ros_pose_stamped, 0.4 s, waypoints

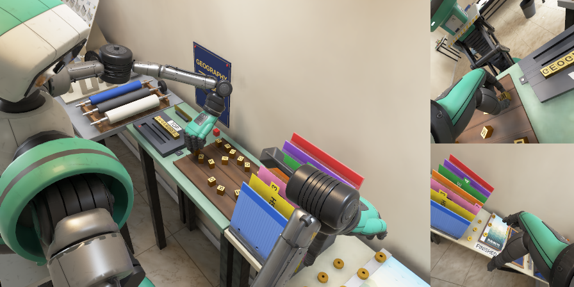R 380 -459 1093, 0 0 -100, 100 0 0, 96, tips 15 -12 123, 21 106 124, 4 106 125, -13 107 122, -28 104 102. L 469 121 845, -1 1 -100, 100 9 -1, 7, tips 15 -31 124, 16 -60 125, 6 -44 70, -10 -40 62, -21 -39 56. Base. Camera 24 -621 1585, 44 63 -64, 82 -58 0
right_pose: {position: {x: 0.3802, y: -0.4595, z: 1.0927}, orientation: {x: -0.707, y: -0.707, z: 0.000, w: 0.000}}
right_gripper: {position: 0.0960}
right_thumb: {thumb_x: 0.0149, thumb_y: -0.0120, thumb_z: 0.1231}
right_index: {index_x: 0.0211, index_y: 0.1056, index_z: 0.1242}
right_middle: {middle_x: 0.0039, middle_y: 0.1063, middle_z: 0.1253}
right_ring: {ring_x: -0.0125, ring_y: 0.1067, ring_z: 0.1216}
right_little: {little_x: -0.0282, little_y: 0.1044, little_z: 0.1022}
left_pose: {position: {x: 0.4689, y: 0.1215, z: 0.8452}, orientation: {x: -0.674, y: -0.738, z: 0.001, w: 0.006}}
left_gripper: {position: 0.0066}
left_thumb: {thumb_x: 0.0148, thumb_y: -0.0305, thumb_z: 0.1243}
left_index: {index_x: 0.0155, index_y: -0.0602, index_z: 0.1252}
left_middle: {middle_x: 0.0064, middle_y: -0.0440, middle_z: 0.0700}
left_ring: {ring_x: -0.0098, ring_y: -0.0400, ring_z: 0.0620}
left_little: {little_x: -0.0207, little_y: -0.0393, little_z: 0.0559}
base: {forward: 0.0000, left: 0.0000, turn_left: 0.000}

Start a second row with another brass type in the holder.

right_pose: {position: {x: 0.3799, y: -0.4593, z: 1.0928}, orientation: {x: -0.707, y: -0.707, z: 0.000, w: 0.000}}
left_pose: {position: {x: 0.4498, y: 0.1606, z: 0.8802}, orientation: {x: -0.678, y: -0.735, z: 0.001, w: 0.006}}
left_gripper: {position: 0.0000}
left_thumb: {thumb_x: 0.0169, thumb_y: -0.0464, thumb_z: 0.1202}
left_index: {index_x: 0.0175, index_y: -0.0461, index_z: 0.1212}
left_middle: {middle_x: 0.0065, middle_y: -0.0441, middle_z: 0.0653}
left_ring: {ring_x: -0.0098, ring_y: -0.0409, ring_z: 0.0575}
left_little: {little_x: -0.0211, little_y: -0.0403, little_z: 0.0527}
base: {forward: 0.0000, left: -0.0001, turn_left: 0.000}
